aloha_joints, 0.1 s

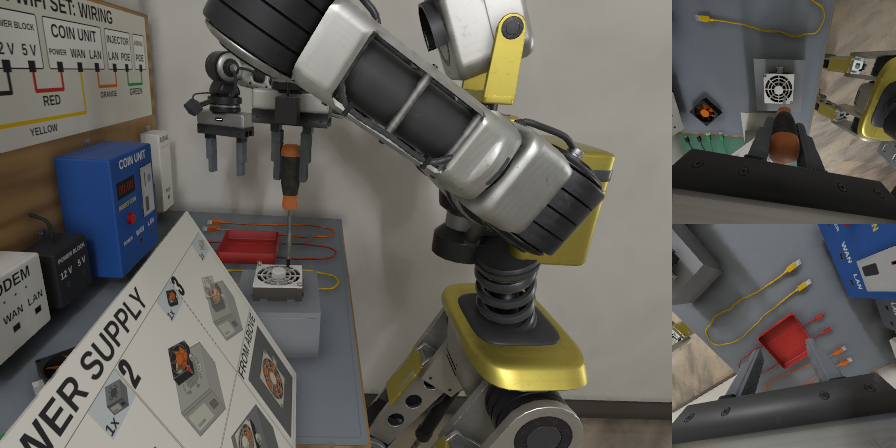R joints 104 54 -91 90 -82 100 -33, 475 -296 234, 0 0 -100, 94 -34 0, 59. L joints 120 13 -88 104 -60 92 -6, 312 -17 297, 0 2 -100, -99 14 0, 29. Torso joints 388. Base. Camera 263 622 447, -4 -94 -34, -100 2 6
[2.091, 0.221, -1.530, 1.813, -1.045, 1.610, -0.098, 0.26, 1.812, 0.936, -1.584, 1.568, -1.426, 1.752, -0.576, 0.54, 0.388, 0.000, 0.000, 0.000]

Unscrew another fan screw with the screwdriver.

[2.025, 0.247, -1.448, 1.870, -1.089, 1.666, -0.508, 0.00, 1.812, 0.936, -1.584, 1.569, -1.426, 1.752, -0.576, 0.54, 0.388, 0.000, 0.000, 0.000]
